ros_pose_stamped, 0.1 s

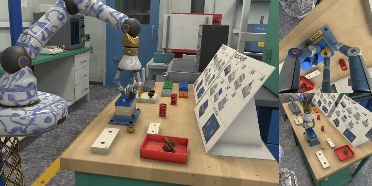R 471 153 944, -2 1 -100, 84 54 -1, 32, tips 0 -23 145, 23 8 145, -19 15 145. Base. Camera 811 -840 1210, -28 93 -25, 96 29 4
pose: {position: {x: 0.4711, y: 0.1532, z: 0.9444}, orientation: {x: -0.482, y: -0.876, z: 0.001, w: 0.008}}
gripper: {position: 0.0319}
thumb: {thumb_x: 0.0000, thumb_y: -0.0232, thumb_z: 0.1448}
index: {index_x: 0.0231, index_y: 0.0080, index_z: 0.1454}
middle: {middle_x: -0.0189, middle_y: 0.0152, middle_z: 0.1453}
base: {forward: 0.0000, left: 0.0000, turn_left: 0.000}

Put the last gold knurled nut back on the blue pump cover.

pose: {position: {x: 0.4711, y: 0.1532, z: 0.9457}, orientation: {x: -0.482, y: -0.876, z: 0.001, w: 0.008}}
gripper: {position: 0.0361}
thumb: {thumb_x: 0.0000, thumb_y: -0.0264, thumb_z: 0.1462}
index: {index_x: 0.0234, index_y: 0.0121, index_z: 0.1465}
middle: {middle_x: -0.0226, middle_y: 0.0140, middle_z: 0.1466}
base: {forward: -0.0001, left: -0.0001, turn_left: 0.000}
